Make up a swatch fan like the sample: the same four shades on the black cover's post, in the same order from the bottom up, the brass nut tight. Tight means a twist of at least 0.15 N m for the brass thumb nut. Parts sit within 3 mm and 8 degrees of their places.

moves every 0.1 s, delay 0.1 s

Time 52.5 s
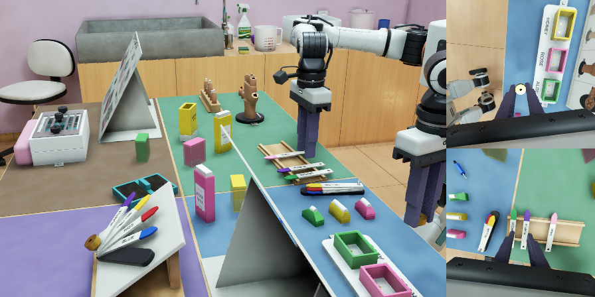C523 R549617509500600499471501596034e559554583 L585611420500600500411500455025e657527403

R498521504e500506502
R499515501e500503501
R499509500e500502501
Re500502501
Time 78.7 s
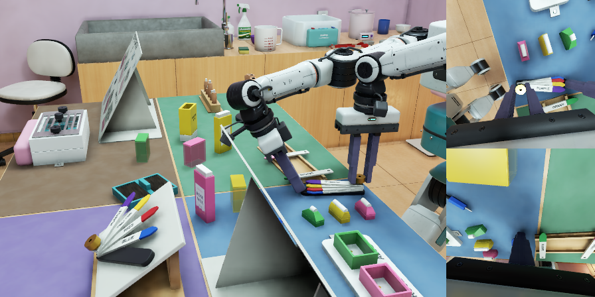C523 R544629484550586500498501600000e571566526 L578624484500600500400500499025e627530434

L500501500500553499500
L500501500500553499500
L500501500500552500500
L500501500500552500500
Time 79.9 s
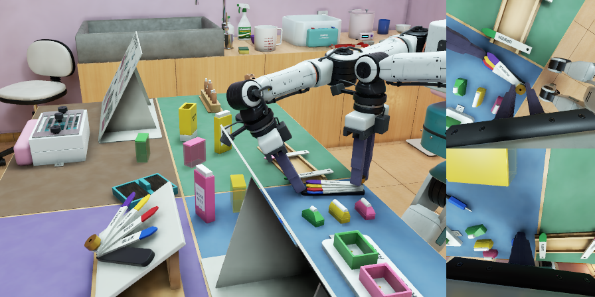C523 R544629484550586500498501600000e571566526 L578624484500600500572500569025e625544427

L500501500499553500500
L500501500499553500500
L500501500500553500500e499503500
Re498502503 L500500500500553500500
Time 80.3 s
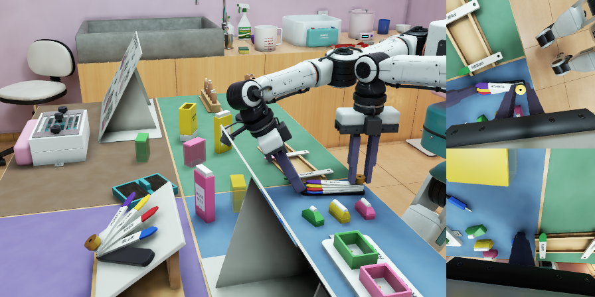C523 R544629484550586500498501600000e571566526 L578624484500600500600500497025e625547426

L499500500500553500500
L499500500500553500500
L499500500500552500500
L499500500500552500500
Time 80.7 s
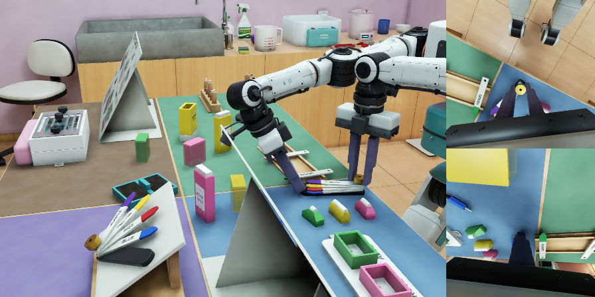C523 R544629484550586500498501600000e571566527 L578624484500600500568500426025e625549425

L499500500500553500500
L499500500500553500500
L499500500500553500500
L499500500500549500500
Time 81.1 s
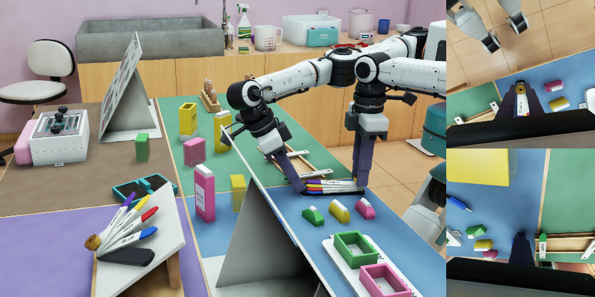C523 R544629484550586500498501600000e571566527 L578624484500600500495500400025e624552425

L499501500500530500500
L499501500500511500500
Le500496500
hold
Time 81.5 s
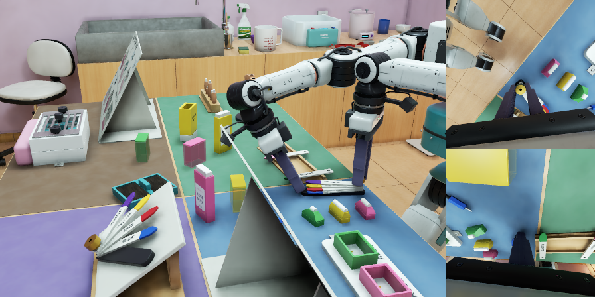C523 R544629484550587500498501600000e571566527 L578624484500600500450500414025e624553425

hold
L499500500500499500510
L499500500500499500509
hold
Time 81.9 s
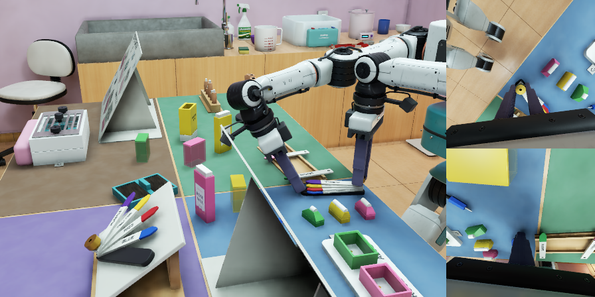C523 R544629484550587500498501600000e571566527 L578624484500600500450500414025e624552425

hold
hold
hold
L500501500500497500500
